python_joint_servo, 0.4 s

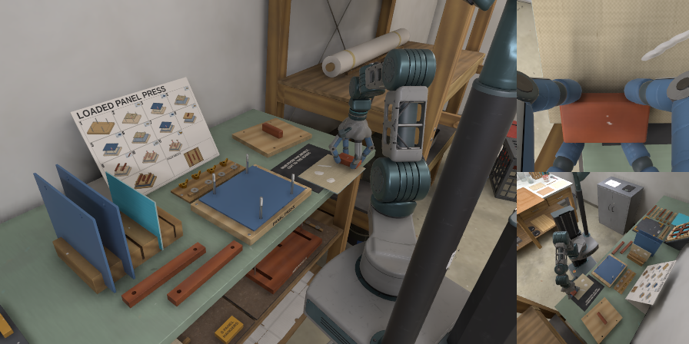R joints 52 -18 13 112 0 56 -1, 449 -330 30, 0 0 -100, 84 -55 0, 62, tips 0 -40 156, 41 0 157, 0 40 157, -41 0 157. Torso joints 544. Base. Camera -192 618 666, 65 -54 -54, -63 -78 2
arm.servo_j([0.916, -0.313, 0.219, 1.951, -0.004, 0.972, -0.022])
arm.gripper.move(0.062)
arm.move_thumb(0.000, -0.040, 0.156)
arm.move_index(0.041, 0.000, 0.157)
arm.move_middle(0.000, 0.040, 0.157)
arm.move_ring(-0.041, 0.000, 0.157)
torso.move(0.544)
base.move(0.000, 0.000, 0.000)

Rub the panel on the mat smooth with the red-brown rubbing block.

arm.servo_j([0.806, -0.367, 0.070, 2.141, 0.001, 0.930, 0.138])
arm.gripper.move(0.047)
arm.move_thumb(0.000, -0.018, 0.148)
arm.move_index(0.006, 0.000, 0.142)
arm.move_middle(0.000, 0.006, 0.141)
arm.move_ring(-0.005, 0.000, 0.141)
